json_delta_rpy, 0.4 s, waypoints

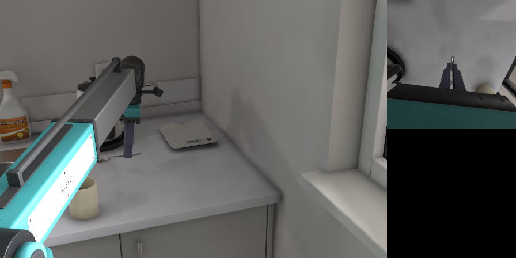R 401 748 82, -12 1 -99, -9 -100 0, 7. Camera 173 -689 756, 27 88 -38, 95 -30 -2

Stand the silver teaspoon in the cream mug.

{"arm": {"position": {"x": -27.3, "y": -45.0, "z": 59.8}, "rotation": {"roll": -1.3, "pitch": -17.2, "yaw": 0.2}, "grip": 0.00}}
